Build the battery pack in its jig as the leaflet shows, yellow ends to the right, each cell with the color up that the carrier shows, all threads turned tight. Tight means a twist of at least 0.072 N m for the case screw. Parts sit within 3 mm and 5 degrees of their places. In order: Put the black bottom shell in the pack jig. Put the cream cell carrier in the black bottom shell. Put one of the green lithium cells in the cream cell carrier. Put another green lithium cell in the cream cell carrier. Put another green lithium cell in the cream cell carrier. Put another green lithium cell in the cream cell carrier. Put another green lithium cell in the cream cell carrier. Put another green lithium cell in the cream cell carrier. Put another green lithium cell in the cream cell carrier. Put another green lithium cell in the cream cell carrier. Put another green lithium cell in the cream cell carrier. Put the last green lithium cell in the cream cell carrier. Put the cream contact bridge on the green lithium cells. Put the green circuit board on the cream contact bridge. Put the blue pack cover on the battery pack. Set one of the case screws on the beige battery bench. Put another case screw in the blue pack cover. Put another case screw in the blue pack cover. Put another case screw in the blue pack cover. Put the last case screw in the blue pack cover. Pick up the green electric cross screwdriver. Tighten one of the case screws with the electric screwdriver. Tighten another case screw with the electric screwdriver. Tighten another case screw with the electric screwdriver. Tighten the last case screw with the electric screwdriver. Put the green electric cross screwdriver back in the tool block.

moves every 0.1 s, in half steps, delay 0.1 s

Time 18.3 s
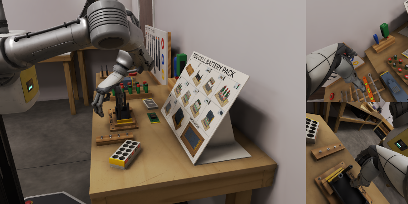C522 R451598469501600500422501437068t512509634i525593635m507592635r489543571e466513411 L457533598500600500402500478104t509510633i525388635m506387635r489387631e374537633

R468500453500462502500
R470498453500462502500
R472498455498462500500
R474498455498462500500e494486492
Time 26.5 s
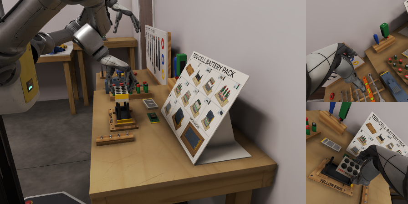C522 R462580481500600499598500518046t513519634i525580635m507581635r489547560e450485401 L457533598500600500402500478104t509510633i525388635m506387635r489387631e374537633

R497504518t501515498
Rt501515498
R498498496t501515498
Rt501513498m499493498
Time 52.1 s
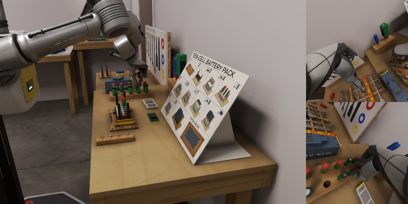C522 R474593552500600500561500579004t516536634i517565635m507548574r489544565e463508450 L457533598500600500402500478104t509510633i525388635m506387635r489387631e375537633

R490436448500516500500t501516494m500500497r500501497
R487438421500522500500t501516495m500500497r500501497
R484444403500528500500t501516495m500500497r500501498
R483452393498532500500t501516495m500500497r500501499
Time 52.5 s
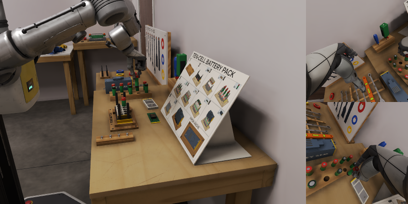C522 R473582543500600501569499573004t516536634i518565635m507548571r489546561e461499442 L457533598500600499402500478104t509510633i525388635m506387635r489387631e374537633

R483460391498532500500t501516495m500501498
R483466389498532502500t501516495e475452429
R483472387498534502500t501516495e473458429
R481478385498534500500t501516495e473466429
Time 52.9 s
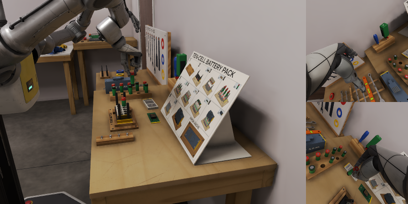C522 R469573518500600501585499553004t516536634i518565635m507549568r489547560e454485422 L457533598500600499402500478104t509510633i525388635m506387635r489387631e374537633

R481486383498534500500t501516495e473474429
R481492383498534502500t501516495e473480429
R485502397498532502500t501516495e479490441
R488512419496524502500t501516495
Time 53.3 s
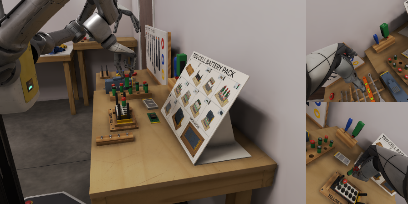C522 R466570497501600502594499534004t516536634i518565635m507549568r489547560e450480410 L457533598500600499402500478104t509510633i525388635m506387635r489387631e374537633

R492528448496516500500t501516495
R495550476498508500500t501516495
R498564494t501516495
R498568498t501516495
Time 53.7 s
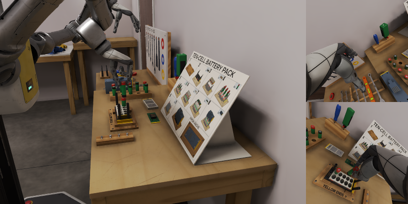C522 R464578486500600501598499521004t516536634i518565635m507549568r489547560e451484407 L457533598500600500402500478104t509510633i525388635m506387635r489387631e374537633

R498550498t501516495
R498524496t501516495
Rt501516495
R496498498t501516495
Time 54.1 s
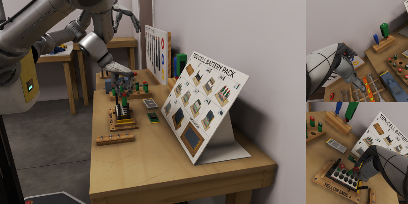C522 R464587486500600501598500522004t516536634i518565635m507549568r489547560e454488409 L457533598500600500402500478104t509510633i525388635m506387635r489387631e374537633

Rt501516495
R498504498t501516495
R498516498500500498500t501516495e505506516
R496530496498500496500t501516495
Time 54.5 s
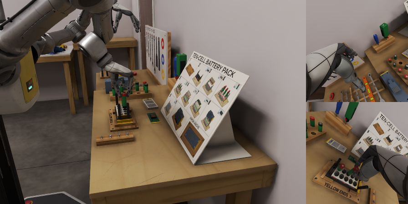C522 R464587486500600501598500521004t516536634i518565635m507549568r489547560e455488410 L457533598500600500402500478104t509510633i525388635m506387635r489387631e374537633

R496540498t501516495
R496536498t501516495
R498520498t501516495
Rt501516495
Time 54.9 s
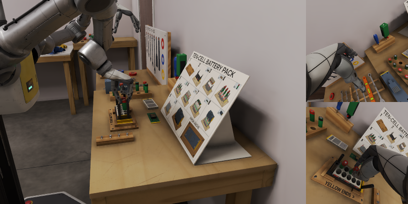C522 R464594486502600500598498522004t516536634i518565635m507549568r489547560e457491414 L457533598500600500402500478104t509510633i525388635m506387635r489387631e374537633

Rt501516495
Rt502516495
Rt501508498i501493498
Rt500499500i500499500
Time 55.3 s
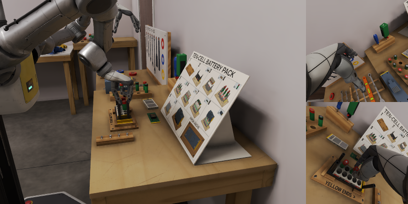C522 R464595486502600500598498522006t516535634i518565635m507549568r489547560e458492415 L457533598500600500402500478104t509510633i525388635m506387635r489387631e374537633

Ri500501500
hold
Rt500500499i500501500
Rt500499500i500501500
Rt500497500i500503500
hold
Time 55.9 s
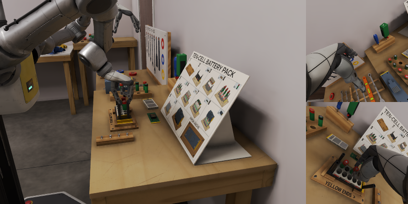C522 R464595486502600500598498522008t516534634i518567635m507549568r489547560e458492415 L457533598500600500402500478104t509510633i525388635m506387635r489387631e374537633

Rt500497500m500500502r500499503
Ri499502500m500498507r500498506
R498488498m500498508r500497507
R498468498t500499500m500499504r500498507
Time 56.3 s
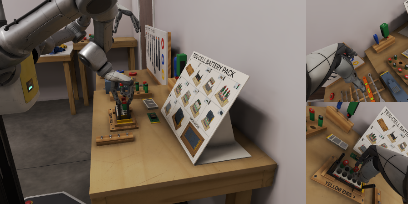C522 R464595486502600500598498522012t515531634i517571635m507547572r489545564e457491414 L457533598500600500402500478104t509510633i525388635m506387635r489387631e374537633

R495452516502494500500m500500502r500499505
R490448544502486500500m500500502
R485456573500480500500
R482470597500474502500i499500500m500500502r500500501e499488566
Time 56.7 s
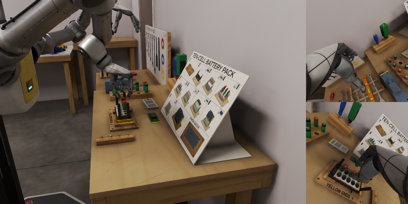C522 R463586492502600500596498528013t515530634i517571635m507547576r489543570e455486417 L457533598500600500402500478104t509510633i525388635m506387635r489387631e374537633

R481484607500470502500m500500502e503498576
R479492611502468500500m500500502e507508578
R477500609502468500500m500500502e509518578
R479506607502468500500m500500502e509526578
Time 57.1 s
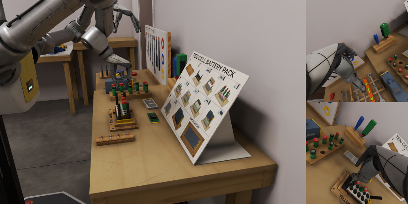C522 R459583515501600500588499547013t515530634i516572635m507546578r489543571e455486433 L457533598500600500402500478104t509510633i525388635m506387635r489387631e374537633

R479512609502468500500m500501502e509532578
R479516609502470502500e507538578
R479522609502470502500
R479528605502470500500
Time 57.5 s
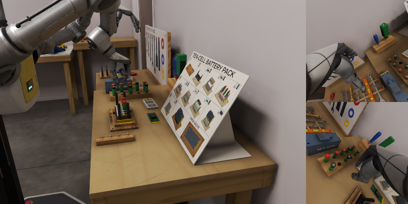C522 R455585535500600499577500564013t515530634i516572635m507547580r489543571e456491446 L457533598500600500402500478104t509510633i525388635m506387635r489387631e375537633

R482528595502472500500
R485524577504476500500
R490516552504484500500
R495506522
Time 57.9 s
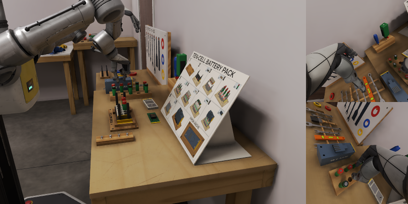C522 R451591557500600499562501578013t515530634i516572635m507547580r489543571e456502462 L457533598500600500402500478104t509510633i525388635m506387635r489387631e375537633

hold
R498498496
hold
R498506498
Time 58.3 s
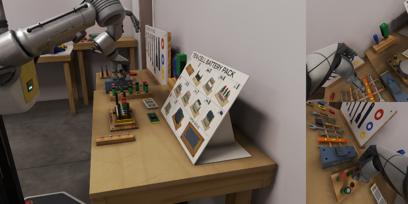C522 R451591558500600500561500579013t515530634i516572635m507547580r489543571e456502462 L457533598500600500402500478104t509510633i525388635m506387635r489387631e375537633

R500520498
R500528498
R498526498
R498516498
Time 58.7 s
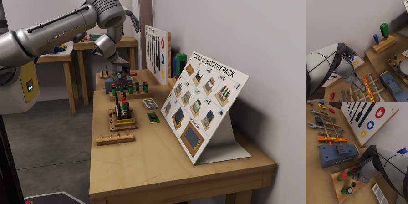C522 R451595559500600500561500579013t515530634i516572635m507547580r489543571e457504463 L457533598500600500402500478104t509510633i525388635m506387635r489387631e375537633

R498506496
hold
hold
R498498498
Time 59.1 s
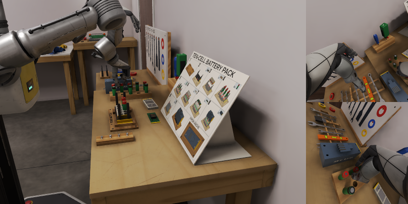C522 R451597558500600500561500579013t515530634i516572635m507547580r489543571e457506464 L457533598500600500402500478104t509510633i525388635m506387635r489387631e375537633

Rt500502500i500497500
Rt501506500i501495500
Rt501509500
Rt500503500i500495500
Ri500495500
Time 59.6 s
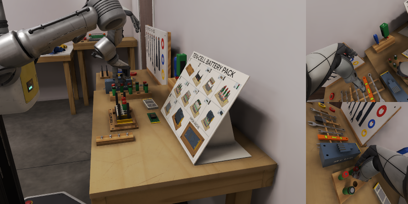C522 R451597558500600500561500579006t516536634i517568636m507547580r489543571e457506464 L457533598500600500402500478104t509510633i525388635m506387635r489387631e375537633

Rt500503499i501494498m500500499r500500499
Rt501512496i502490496m500500496r500500497
Rt502518494i503486494
R498496498t502517494i502487495r500500497
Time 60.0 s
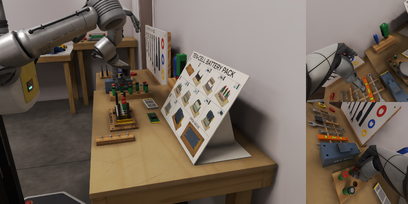C522 R451597558500600500561500579004t516536634i517565635m507547577r489543569e457506464 L457533598500600500402500478104t509510633i525388635m506387635r489387631e375537633

R498490498t501516495i502486495m500500497r500500497
R498480498t501515495m500500497r500500497
R498468498t501515495m500500497r500501497
R498456490500502500500t501515495m500500497r500501497
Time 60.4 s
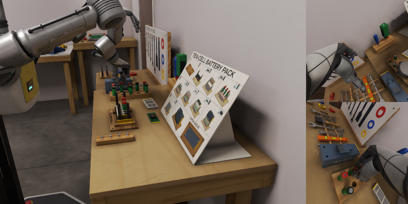C522 R451595559500600500561500579004t516536633i517565635m507548574r489543566e457505463 L457533598500600500402500478104t509510633i525388635m506387635r489387631e375537633

R501446476500504500500t501515495m500500497r500501497
R506442452500510500500t501515495m500500497r500501497e496454458
R513444427500518500500t501515495m500500497r500501497
R516448407500522500500t501515495m500500497r500501498
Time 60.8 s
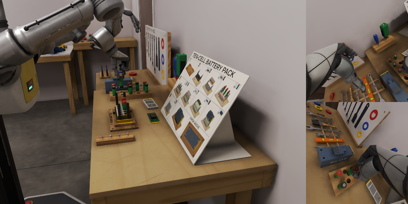C522 R453583550500600501567499575004t516536633i517565635m507548570r489545562e456494454 L457533598500600499402500478104t509510633i525388635m506387635r489387631e375537633

R517454399500524500500t501515495m500501497r500501499
R517460397498524500500t501515495r500501499
R517464395498524500500t501515495
R519466393498526500500t501515495e488468415
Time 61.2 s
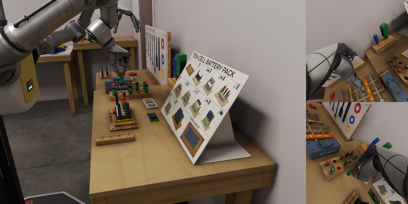C522 R456575532500600501577499564004t516536633i517565635m507549568r489546560e455487441 L457533598500600499402500478104t509510633i525388635m506387635r489387631e375537633

R519472393498526500500t501515495e486472415
R519476391498526502500t502515495e484478415
R517480391498526502500t502515495
R519486389498526500500t502515495
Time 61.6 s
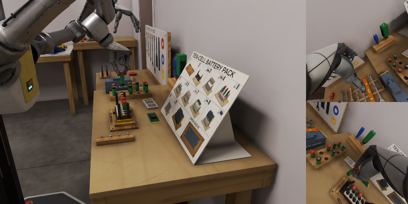C522 R461569507500600501588499547004t516536633i517565635m507549567r489546560e451480417 L457533598500600499402500478104t509510633i525388635m506387635r489387631e374537633

R519490389498526500500t502515495
R519494389498526500500t502515495e474500413
R519498391498526500500t502515495e472504417
R514510407498524500500t502515495e481510433
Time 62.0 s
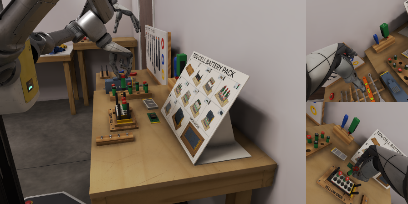C522 R465568485501600501595499530004t516536633i517565635m507549567r489546560e445480397 L457533598500600499402500478104t509510633i525388635m506387635r489387631e374537633

R511526432498518500500t502515495e496516460
R506544460498510500500t502515495e511520488
R503558482t502515495e524526511
R500564496t502515495e533528523
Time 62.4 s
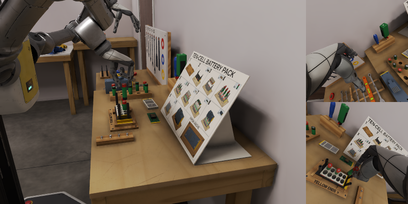C522 R466575475501600501598499522004t516536633i517565635m507549567r489546560e445483392 L457533598500600500402500478104t509510633i525388635m506387635r489387631e374537633

R498564500t502515495e535530528
R496548498t502515495
R496524496t502515495
Rt502515495
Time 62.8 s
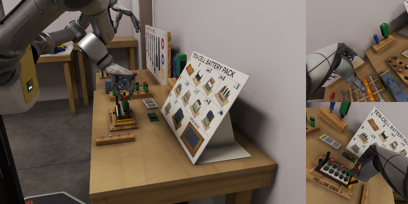C522 R466587475501600500598499522004t516536633i517565635m507549567r489546560e451489397 L457533598500600500402500478104t509510633i525388635m506387635r489387631e374537633

Rt502515495
Rt502515495
R498504498t502515495
R498516498500500498500t502515495
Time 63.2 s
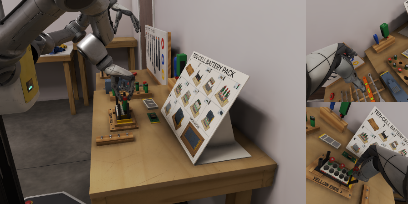C522 R466587475501600500598499522004t516536633i517565635m507549567r489546560e452489397 L457533598500600500402500478104t509510633i525388635m506387635r489387631e374537633

R496530498t502515495
R496540498500500498500
R498536498
hold
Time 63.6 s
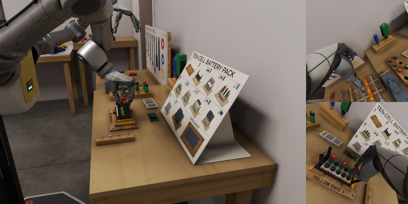C522 R466594475502600500598498522004t516536633i517565635m507549567r489546560e455494400 L457533598500600500402500478104t509510633i525388635m506387635r489387631e374537633

hold
hold
hold
R498500498t501508498i501493498
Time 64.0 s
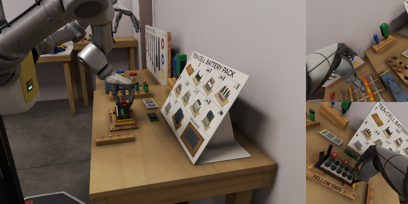C522 R466595475502600500598498522004t516536633i517565635m507549567r489546560e456494400 L457533598500600500402500478104t509510633i525388635m506387635r489387631e374537633

Rt500499500i500499500
Ri500501500
hold
Rt500500499i500501500
Rt500499500i500501500
Rt500498500i500502500
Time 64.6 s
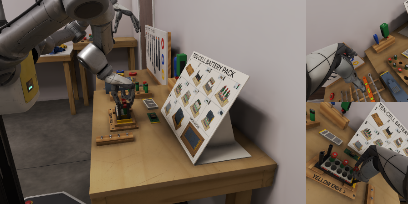C522 R466595475502600500598498522007t516534633i517567635m507549567r489546560e456494400 L457533598500600500402500478104t509510633i525388635m506387635r489387631e374537633

hold
R498488498t500498500m500499502r500499502
R498468500t499498500i499502500m500499506r500499505
R493454516500498500500m500498508r500498508e484468505
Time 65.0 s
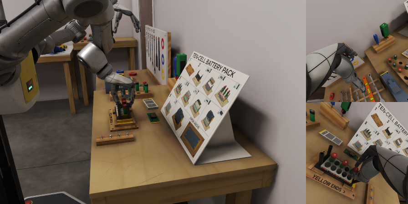C522 R466592475502600500598498522010t516532633i517569635m507548570r489546562e454492400 L457533598500600500402500478104t509510633i525388635m506387635r489387631e374537633

R484450541500494500500t499498500i499502500m499499507r500498507
R475458571500490500500t500498501m499500503r500499505
R470470593500488500500m500500502r500499504
R467482603500488500500m500500502e510488601
